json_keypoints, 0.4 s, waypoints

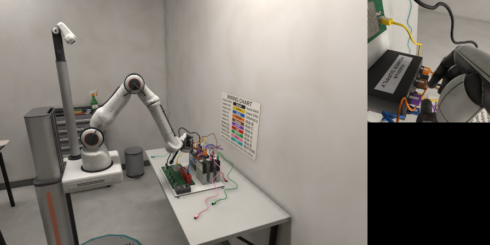R 693 92 174, 88 8 -47, -6 100 7, 14, tips 24 42 155, 24 91 157, 9 62 104, -14 57 93, -31 57 82. Base. Camera 121 -1241 814, 33 90 -29, 94 -35 -1
{"arm": {"points": [587.6, 82.7, 230.3, 694.2, 75.6, 173.1, 692.3, 109.2, 175.4], "thumb": [24.1, 41.6, 154.9], "index": [24.4, 91.3, 156.8], "middle": [9.1, 62.0, 104.3], "ring": [-14.2, 57.1, 92.5], "little": [-31.1, 57.1, 81.7]}, "base": [0.0, 0.0, 0.000]}

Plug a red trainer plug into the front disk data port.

{"arm": {"points": [587.0, 85.6, 235.8, 693.4, 76.1, 178.4, 692.0, 111.0, 180.8], "thumb": [24.1, 41.4, 154.9], "index": [24.4, 92.2, 156.8], "middle": [9.1, 62.2, 105.1], "ring": [-14.1, 57.2, 93.0], "little": [-30.6, 55.5, 84.4]}, "base": [-0.1, 0.4, 0.000]}
